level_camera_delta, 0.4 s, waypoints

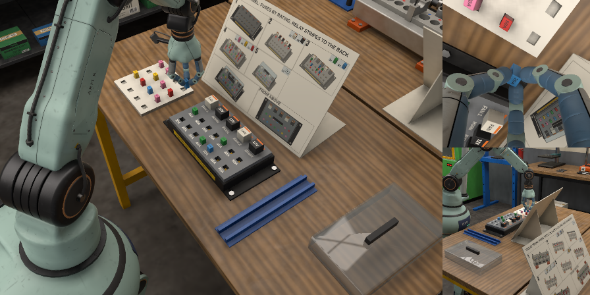R -100 782 937, 0 100 1, 81 -1 59, 11, tips 0 -15 146, 12 7 146, -11 6 146. Base. Camera 861, 0 76 66, 100 0 0

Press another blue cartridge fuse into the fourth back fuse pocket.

R566482357499501500489t500507496i491495495m509495495
